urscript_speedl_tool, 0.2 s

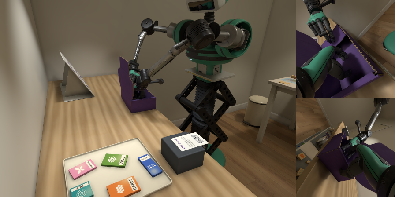R -95 412 1119, -29 78 -55, 52 -36 -78, 49, tips 15 15 124, 24 83 125, 6 77 125, -10 41 61, -22 40 56. L -53 457 993, -13 99 -3, 28 0 -96, 41, tips 15 -18 124, 24 -74 125, 6 -75 125, -10 -40 66, -22 -39 59. Base. Camera 475, 0 39 92, 100 -1 0

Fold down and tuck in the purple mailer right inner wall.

speedl(in_tool([-0.008, -0.017, 0.032, 0.45, -0.29, -0.10]), a=5) # right
rq_move(173) # right
set_thumb([0.000, 0.006, 0.003]) # right
set_index([0.001, -0.011, 0.000]) # right
set_middle([0.000, -0.006, 0.000]) # right
set_ring([0.003, -0.001, 0.007]) # right
set_little([0.001, -0.002, 0.006]) # right
speedl(in_tool([0.000, 0.000, 0.000, 0.00, 0.00, 0.00]), a=5) # left
rq_move(140) # left
set_thumb([0.000, 0.000, 0.000]) # left
set_index([0.000, -0.005, 0.005]) # left
set_middle([0.000, 0.000, 0.000]) # left
set_ring([0.000, 0.000, 0.000]) # left
set_little([0.000, 0.000, 0.000]) # left
set_base([0.000, 0.000, 0.00])
